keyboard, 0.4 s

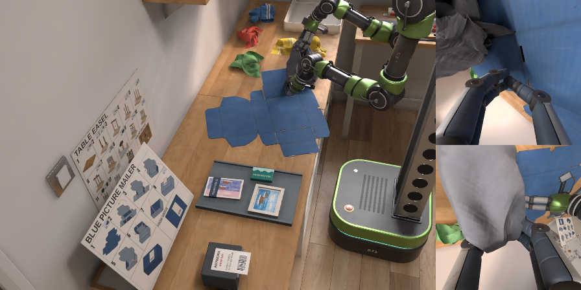R 283 1031 1668, -47 81 -36, 17 -32 -93, 0, tips 0 -8 145, 12 2 146, -12 3 148. L 212 1162 1548, -28 67 68, -33 60 -73, 0, tips 0 1 143, 12 -6 148, -12 -4 147. Base. Camera 1221, -7 70 72, 100 10 0

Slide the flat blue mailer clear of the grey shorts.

L> a5 f11 w37
